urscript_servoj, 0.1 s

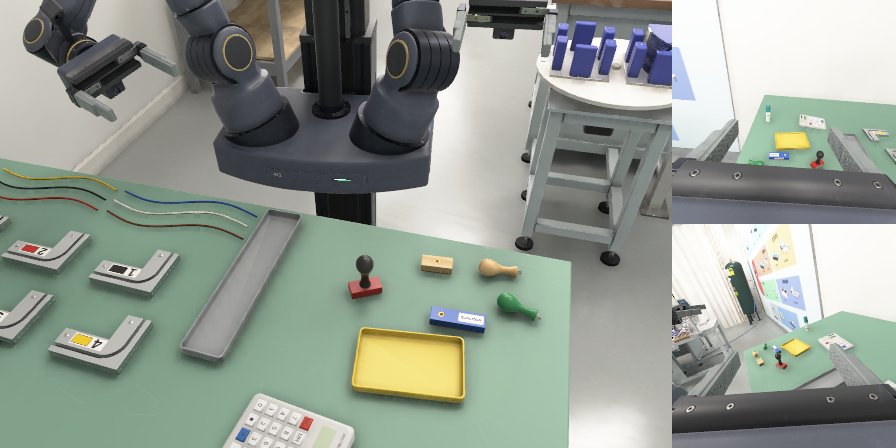R joints 29 -1 -5 123 68 80 59, 379 -201 287, 46 88 -10, 86 -48 -17, 110. L joints 34 -51 -17 140 60 48 80, 280 316 329, 97 -11 -19, -12 -99 -2, 110. Torso joints 447. Camera 1052 233 658, -73 -16 -66, -18 98 -5
servoj([0.5038, -0.0129, -0.0881, 2.1466, 1.1891, 1.4038, 1.0252]) # right
rq_move(0) # right
servoj([0.5929, -0.8952, -0.2961, 2.4438, 1.0432, 0.8446, 1.3950]) # left
rq_move(0) # left
set_torso([0.447])

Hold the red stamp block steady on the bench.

servoj([0.5045, -0.0112, -0.0888, 2.1458, 1.1889, 1.4049, 1.0242]) # right
servoj([0.5928, -0.8959, -0.2945, 2.4449, 1.0438, 0.8432, 1.3951]) # left
